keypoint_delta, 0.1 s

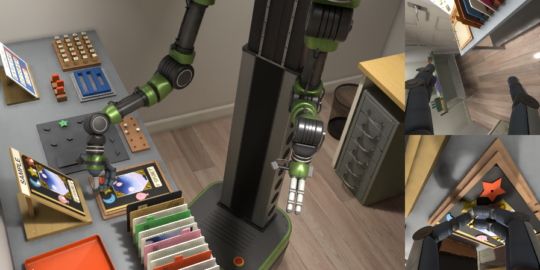R -225 1415 1235, 28 95 -11, 32 2 95, 1, tips 0 -10 130, 12 10 131, -12 6 130. L 352 1194 998, -16 65 -74, 13 76 64, 126, tips 0 75 145, 12 -74 147, -12 -74 147. Base. Camera 1434, 5 68 73, 100 -8 0

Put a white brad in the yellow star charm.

R500503500501500505498500496t500502499i500495498m500500500 L500500500 B500500500
